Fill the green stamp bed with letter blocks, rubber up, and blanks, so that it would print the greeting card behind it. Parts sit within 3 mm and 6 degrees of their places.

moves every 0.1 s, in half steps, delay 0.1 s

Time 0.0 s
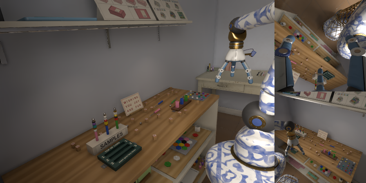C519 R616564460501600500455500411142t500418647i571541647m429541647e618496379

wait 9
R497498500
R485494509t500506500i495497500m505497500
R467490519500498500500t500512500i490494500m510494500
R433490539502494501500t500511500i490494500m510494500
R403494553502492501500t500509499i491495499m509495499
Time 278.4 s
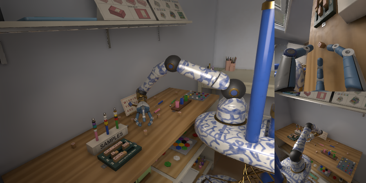C519 R499626476501546411500589546044t500470646i526514647m474515647e546544492

hold
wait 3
R500490500t500503500i497499500m504498500
R500482500503502500500t500505500i496498500m505497500
R501470498507508501500i496498500m505497500
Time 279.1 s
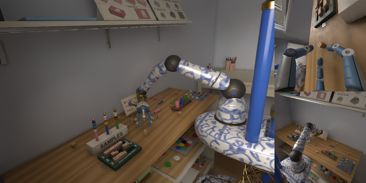C519 R499624476501547412500588547039t500472646i524514647m476513647e547543492

R501464498513518500500t500501500i499499500m502499500
R504470498522532498500t500504499i495497498m506497498
R504480495529542495500t500502500i498499500m501500500
R505486494535548492500t500503499i497498499m504498498
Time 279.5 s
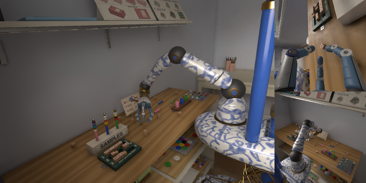C519 R499619476484559421512581558030t500476646i520511646m481511646e554527485

R503488493537552489500t500505498i494496497m506496497
R505488491535552485500t500500501i500500501m498501501
R503490490533552481500
R502492488532550479500e549452424
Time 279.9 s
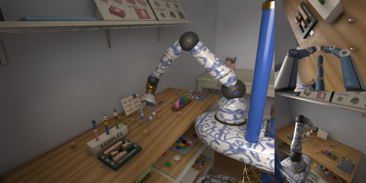C519 R499618475467579448543562565028t500478646i519510646m481511646e566512471

R500492487532550477500t500499500
R498494486529552474500i501501500
R497494487525552472500
R497496487521552468500
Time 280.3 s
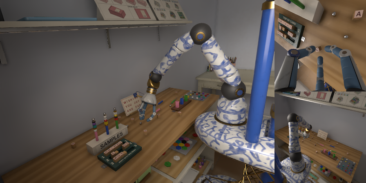C519 R499617473469592477575539553031t500477646i520512647m479512647e573506456

R496496486519550467500
R496498486516550464500
R495500483514550463500
R496508473511544468500e461548430
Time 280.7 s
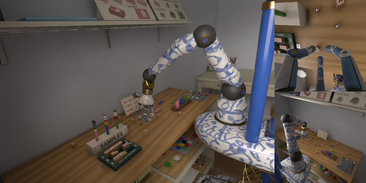C519 R499616471488599496596513525031t500477646i520512647m479512647e568511442

R497516462506536474500
R500522462503522484500
R501522473
R501514486
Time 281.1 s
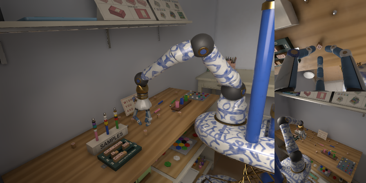C519 R499621464500600500600500508031t500477646i520512647m479512647e563518433

hold
R501502498
hold
hold
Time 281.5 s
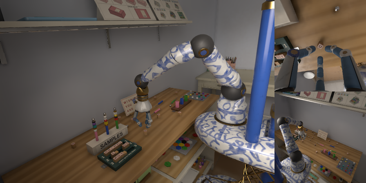C519 R499621463500600500600500508031t500477646i520512647m479512647e563518433

hold
R499506502500502500500
R497516500
R494526501500504500500
R494530501
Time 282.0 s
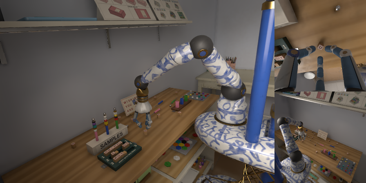C519 R498624463500600500600500506031t500477646i520512647m479512647e562520432

R497530500500502500500
R500526500
R500518500
R502512501
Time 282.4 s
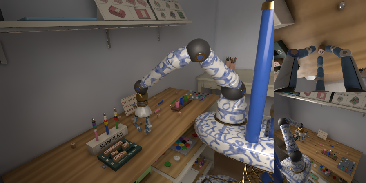C519 R498630463500600500600500506031t500477646i520512647m479512647e559522432

R502506501
hold
R500500500
Rt500505500i495497500m506497500
R500500500t500511500i490494500m511494500
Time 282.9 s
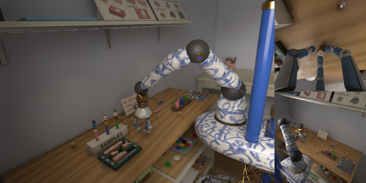C519 R498630464500600500600500505030t500477646i520511647m480511647e559523432

Rt500512500i490494500
Rt500503499i496497498m505497498
Rt500502497i493497495m507496494
Rt500504496i489495493m511495492
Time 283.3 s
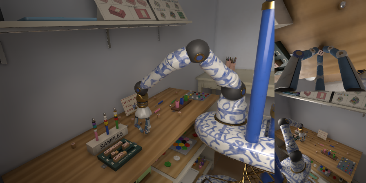C519 R498630464500600500600500505016t500485646i515507647m485507647e559523432

Rm510496494
Ri490497495
hold
hold
